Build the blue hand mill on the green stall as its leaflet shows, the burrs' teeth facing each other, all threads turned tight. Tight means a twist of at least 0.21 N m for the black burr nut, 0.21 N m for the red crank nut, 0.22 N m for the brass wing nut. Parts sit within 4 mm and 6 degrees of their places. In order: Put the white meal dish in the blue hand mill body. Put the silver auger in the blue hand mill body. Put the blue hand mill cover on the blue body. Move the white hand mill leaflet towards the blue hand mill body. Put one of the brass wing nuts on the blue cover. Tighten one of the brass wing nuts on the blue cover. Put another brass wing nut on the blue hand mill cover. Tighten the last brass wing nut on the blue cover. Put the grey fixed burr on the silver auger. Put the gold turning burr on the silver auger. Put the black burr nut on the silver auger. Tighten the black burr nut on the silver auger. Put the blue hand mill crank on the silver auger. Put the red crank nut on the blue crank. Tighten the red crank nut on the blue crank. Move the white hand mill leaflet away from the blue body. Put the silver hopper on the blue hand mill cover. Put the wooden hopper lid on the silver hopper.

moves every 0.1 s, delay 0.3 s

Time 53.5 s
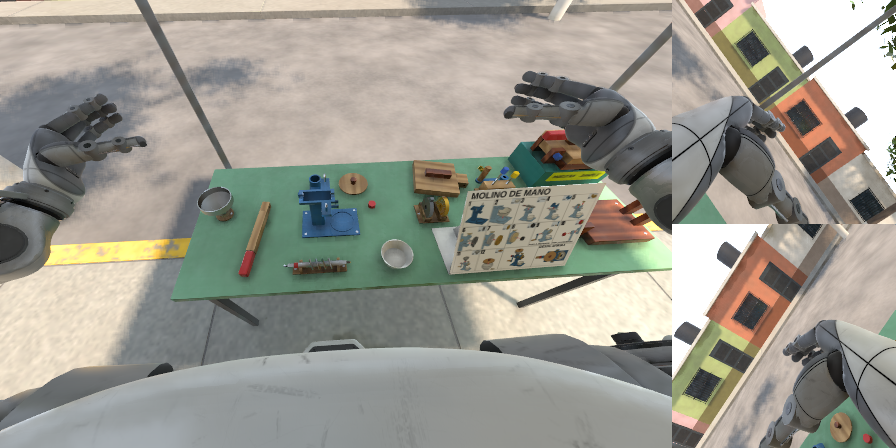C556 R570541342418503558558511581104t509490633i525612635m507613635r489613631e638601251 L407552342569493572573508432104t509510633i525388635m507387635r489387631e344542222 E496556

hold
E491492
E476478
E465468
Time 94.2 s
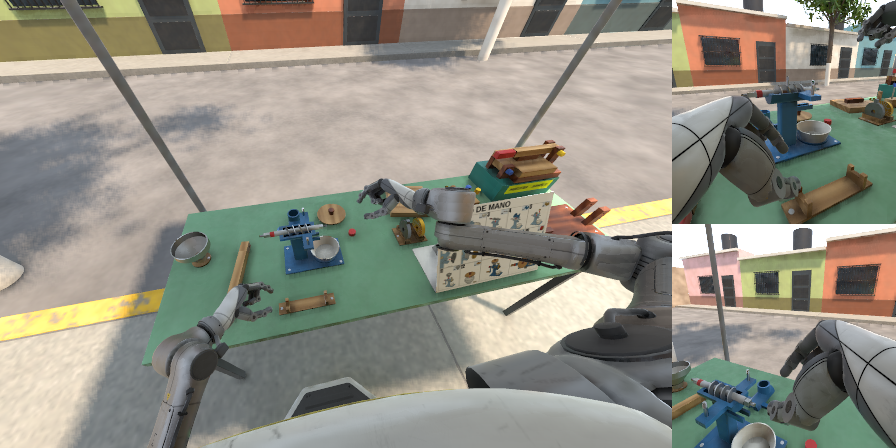C549 R519612369431572502468466588020t514525634i517576635m507546580r489543571e635577298 L450657319562572530507534406020t514475634i517424635m507453580r490457571e423639194 E488549

B507534501
B510545501
B511553501
B512559501
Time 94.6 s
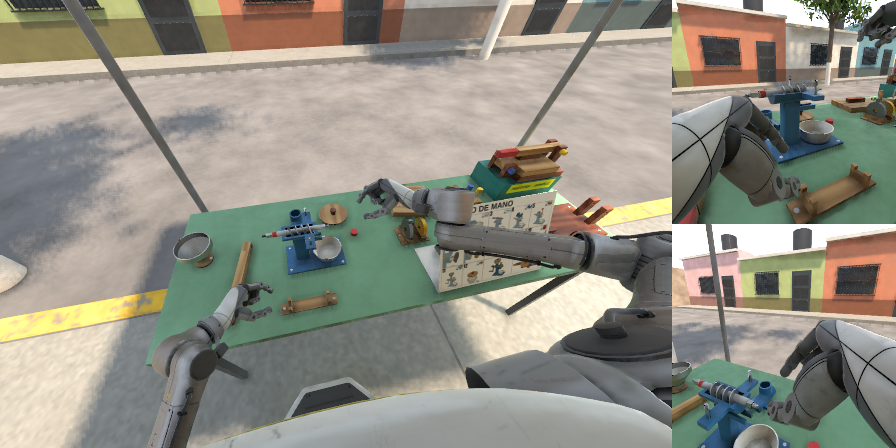C549 R518612369430572502468466588020t514525634i517576635m507546580r489543571e631578299 L448657319562573530507534406020t514475634i517424635m507453580r490457571e418639194 E488549

B513564502
B514566502
B514564501
B513561501
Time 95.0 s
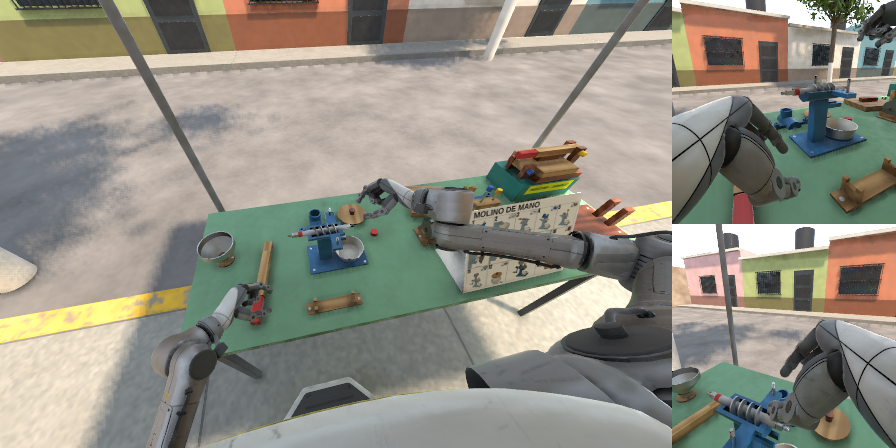C549 R519612369431572502468466588020t514525634i517576635m507546580r489543571e631577299 L449657319562572530507534406020t514475634i517424635m507453580r490457571e419639194 E488549

B511556501
B510548501
B508539501
B506528501
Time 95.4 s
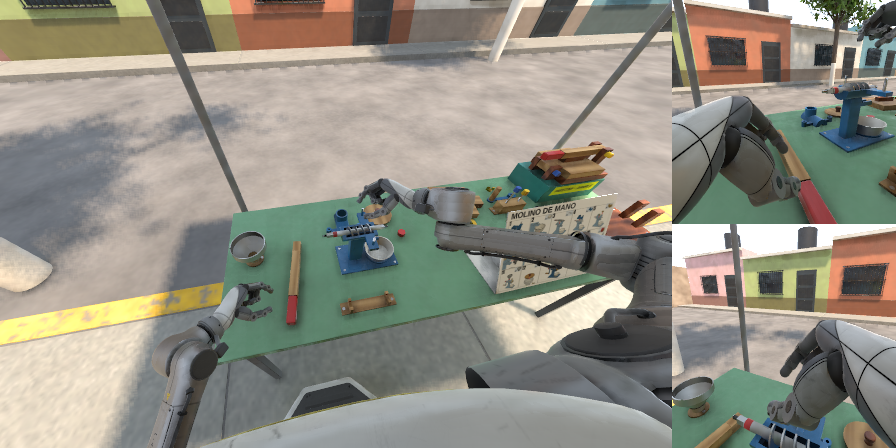C549 R519612369431572502468466588020t514525634i517576635m507546580r489543571e633577298 L450657319562572530507534406020t514475634i517424635m507453580r490457571e420639194 E488549

B503516501
hold
hold
hold
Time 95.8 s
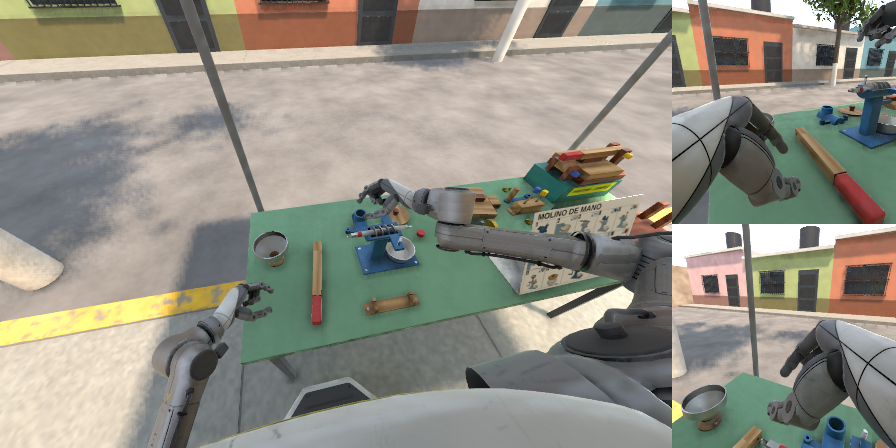C549 R520612369431572502467466588020t514525634i517576635m507546580r489543571e637577298 L450657319562572530507534406020t514475634i517424635m507453580r490457571e424639194 E488549

R500499499
hold
hold
hold
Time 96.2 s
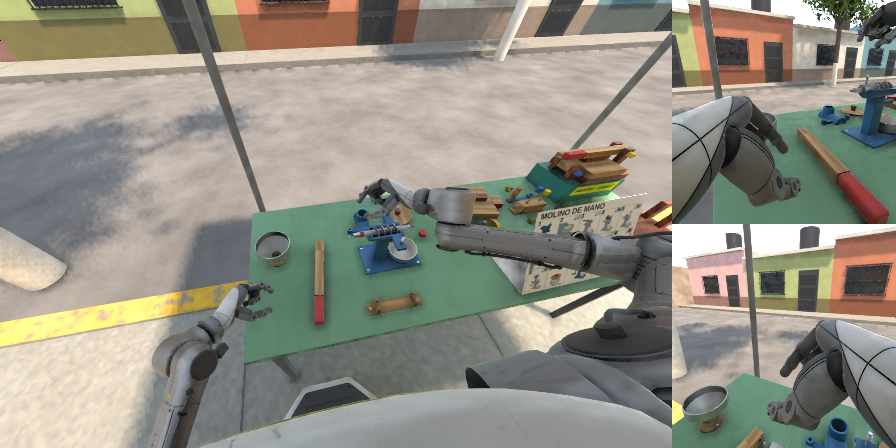C549 R519612369431572502468466588020t514525634i517576635m507546580r489543571e635577298 L449657319562573530507534406020t514475634i517424635m507453580r490457571e422639194 E488549

hold
hold
Rt499497501i500504502m500500503
Rt498487502i502515503m499503519
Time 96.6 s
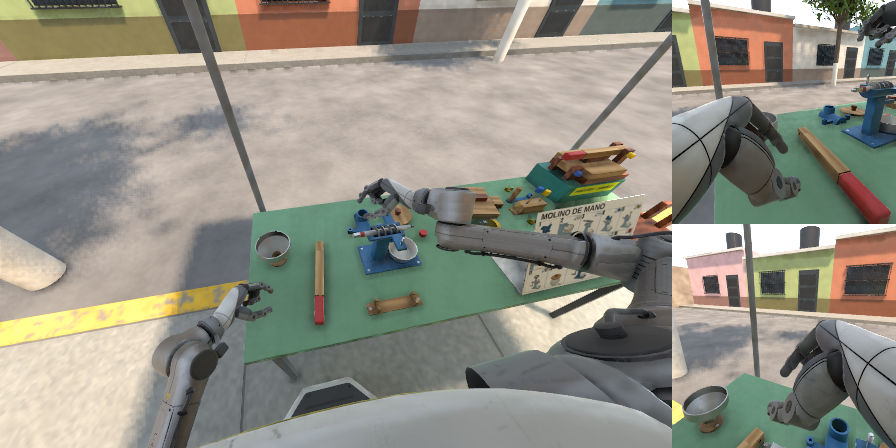C549 R519612369431572502468466588020t514525634i517576635m507546580r489543571e636577298 L450657319562572530507534406020t514475634i517424635m507453580r490457571e423639194 E488549

Rt496476502i505525502m498525544
Rt496472499i505528498m499550549
Rt497477497i507520497m500554533
Rm502535511
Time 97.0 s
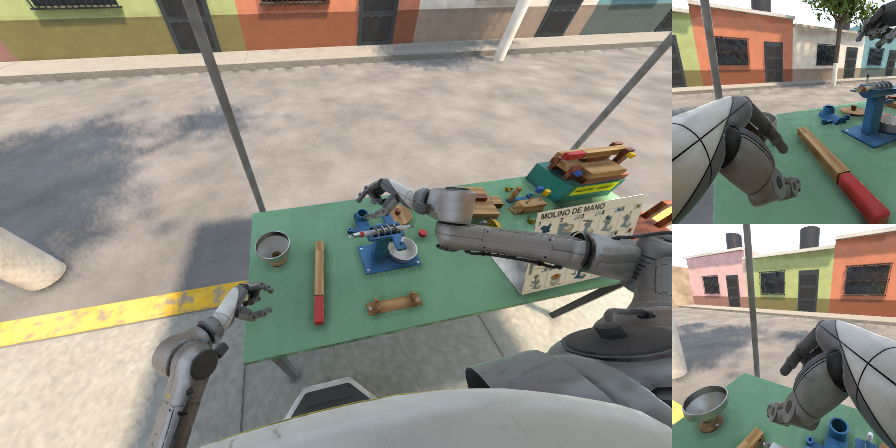C549 R519612369431572502468466588043t512512636i519592638m506550603r489543571e636577298 L450657319562572530507534406020t514475634i517424635m507453580r490457571e423639194 E488549

Ri503504499m502522501
hold
hold
R500505507500501496500t501504501i500499501m500499500
